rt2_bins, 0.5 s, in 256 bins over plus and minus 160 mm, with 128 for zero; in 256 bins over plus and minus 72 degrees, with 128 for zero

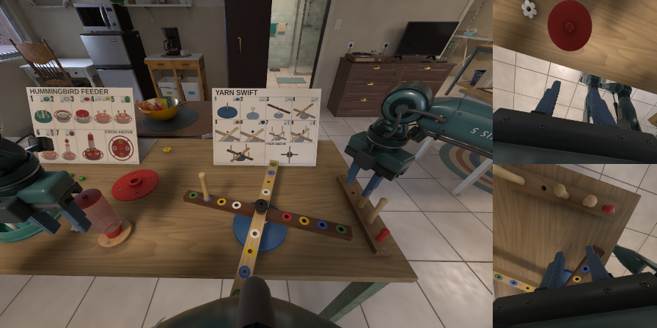R 441 -260 1026, 0 1 -100, -86 -51 -1, 36. L 296 350 1042, 0 0 -100, 10 -100 0, 48. Base. Camera 114 3 1358, 77 3 -64, 4 -100 0

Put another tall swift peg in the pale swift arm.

0 125 69 109 128 127 128 171 128 128 128 128 128 128 144 128 128 128
